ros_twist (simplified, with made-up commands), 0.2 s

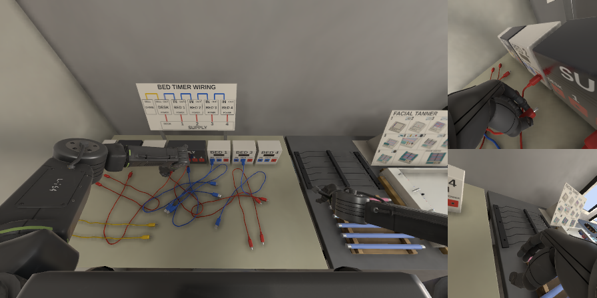R 359 -380 133, 10 10 -99, 71 -71 0, 27, tips 13 19 104, 17 59 105, 3 59 105, -11 59 102, -23 62 91. L 531 269 50, 14 -1 -99, -9 -100 0, 8, tips 13 -29 104, 19 -50 106, 3 -49 105, -10 -45 103, -23 -45 92. Base. Head 0 50. Camera 130 -1 705, 64 0 -77, 0 -100 0

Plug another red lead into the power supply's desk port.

right_twist: {linear: {x: 0.000, y: 0.000, z: 0.000}, angular: {x: 0.00, y: 0.00, z: 0.00}}
right_gripper: {position: 0.028}
right_thumb: {thumb_x: 0.000, thumb_y: 0.000, thumb_z: 0.000}
right_index: {index_x: 0.000, index_y: 0.000, index_z: 0.000}
right_middle: {middle_x: 0.000, middle_y: 0.000, middle_z: 0.000}
right_ring: {ring_x: 0.000, ring_y: 0.000, ring_z: 0.000}
right_little: {little_x: 0.000, little_y: 0.000, little_z: 0.000}
left_twist: {linear: {x: 0.081, y: 0.006, z: -0.011}, angular: {x: 0.00, y: 0.00, z: 0.04}}
left_gripper: {position: 0.000}
left_thumb: {thumb_x: 0.000, thumb_y: 0.000, thumb_z: 0.000}
left_index: {index_x: 0.000, index_y: 0.000, index_z: 0.000}
left_middle: {middle_x: 0.000, middle_y: 0.000, middle_z: 0.000}
left_ring: {ring_x: 0.000, ring_y: 0.000, ring_z: 0.000}
left_little: {little_x: 0.000, little_y: 0.000, little_z: 0.000}
cmd_vel: {linear: {x: 0.000, y: 0.000}, angular: {z: 0.00}}
head: {pan: 0.00, tilt: 0.00}
